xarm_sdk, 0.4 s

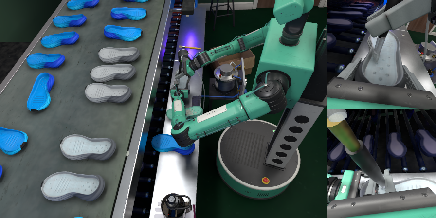R 618 -54 810, 74 31 -60, 39 -92 1, 15. L 592 -47 722, 24 -88 -40, -97 -26 0, 97. Base. Camera 151 981 1920, 32 -53 -78, -92 -38 -11
right.set_servo_cartesian([617.7, -54.2, 810.5, 179.3, -53.4, 23.7])
right.set_gripper_position(113)
left.set_servo_cartesian([592.4, -47.1, 721.7, -179.3, -66.2, -75.7])
left.set_gripper_position(749)
base.move(0.0, 0.0, 0.0)

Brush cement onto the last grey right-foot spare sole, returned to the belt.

right.set_servo_cartesian([657.7, -151.7, 802.1, 178.2, -53.0, 24.4])
right.set_gripper_position(2)
left.set_servo_cartesian([592.3, -47.4, 722.1, -178.9, -66.3, -76.0])
left.set_gripper_position(702)
base.move(0.0, -0.1, 0.0)
